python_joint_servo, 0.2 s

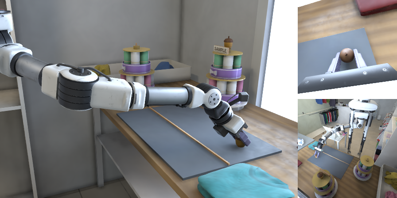R joints 79 79 -93 62 -99 40 -1, 820 -509 34, 64 -18 -74, -26 -97 1, 39. Torso joints 647. Base. Camera 33 -964 449, 62 72 -31, 76 -65 0
arm.servo_j([1.375, 1.371, -1.618, 1.086, -1.730, 0.706, -0.011])
arm.gripper.move(0.039)
torso.move(0.647)
base.move(0.000, 0.000, 0.000)

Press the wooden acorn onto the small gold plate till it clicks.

arm.servo_j([1.393, 1.394, -1.625, 1.143, -1.751, 0.719, 0.045])
arm.gripper.move(0.024)
